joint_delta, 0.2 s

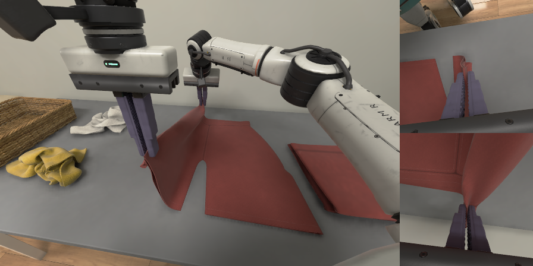R joints 105 19 -101 47 -97 81 -123, 714 -250 900, 39 -20 -90, 46 89 1, 5. L joints 122 11 -86 87 -58 101 -127, 373 -7 994, -1 0 -100, 46 89 0, 7. Torso joints 199. Base. Head -20 37. Camera 152 -30 1182, 75 -27 -60, -34 -94 0

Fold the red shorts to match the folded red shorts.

R507554504567498488515495 L508464509480508500520499 B500500500 E500500
